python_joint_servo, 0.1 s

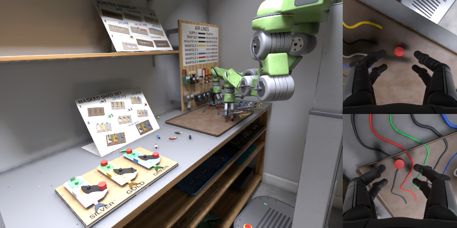R joints 7 33 33 34 137 124 -37, 645 -268 45, 0 0 -100, -97 24 0, 60, tips 19 -39 147, 18 38 146, -18 38 146, -18 -38 146. L joints -40 -19 91 27 43 -123 21, 407 -76 44, -1 0 -100, -47 88 0, 60, tips 18 38 147, 18 -38 147, -18 -38 146, -18 38 146. Torso joints 672. Base. Camera -224 999 439, 71 -64 -29, -68 -73 -6
right.servo_j([0.122, 0.582, 0.571, 0.588, 2.384, 2.166, -0.641])
right.gripper.move(0.060)
right.move_thumb(0.019, -0.039, 0.147)
right.move_index(0.018, 0.038, 0.146)
right.move_middle(-0.018, 0.038, 0.146)
right.move_ring(-0.018, -0.038, 0.146)
left.servo_j([-0.697, -0.328, 1.593, 0.469, 0.753, -2.153, 0.367])
left.gripper.move(0.060)
left.move_thumb(0.018, 0.038, 0.147)
left.move_index(0.018, -0.038, 0.147)
left.move_middle(-0.018, -0.038, 0.146)
left.move_ring(-0.018, 0.038, 0.146)
torso.move(0.672)
base.move(0.000, 0.000, 0.000)

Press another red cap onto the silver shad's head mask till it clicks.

right.servo_j([0.122, 0.581, 0.572, 0.589, 2.384, 2.167, -0.641])
right.gripper.move(0.061)
right.move_thumb(0.019, -0.038, 0.146)
left.servo_j([-0.695, -0.330, 1.595, 0.471, 0.754, -2.153, 0.366])
left.gripper.move(0.061)
left.move_ring(-0.018, 0.038, 0.147)
